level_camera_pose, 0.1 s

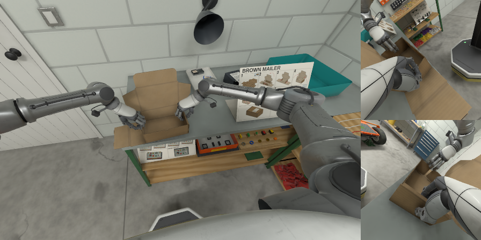R 20 616 517, -11 99 3, -96 -10 -25, 4, tips 17 40 132, 24 59 133, 7 60 132, -11 46 57. L -260 595 430, -16 98 -9, -98 -16 -5, 0, tips 25 -80 115, 25 -90 113, 6 -91 120, -15 -84 115. Base. Head -13 51. Camera 1443, 0 78 63, 100 0 0
R505654379489599503404490475004t500500500i500500500m500500500r500500500 L435649358484598491402484495000t500500500i500500500m500500500r500500500 B500500500 E500500

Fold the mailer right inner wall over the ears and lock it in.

R505660379492600499403491476000t502525489i499492497m499492496r500500503 L435651357481598490402481496000t502493494i500515496m501497500r500499500
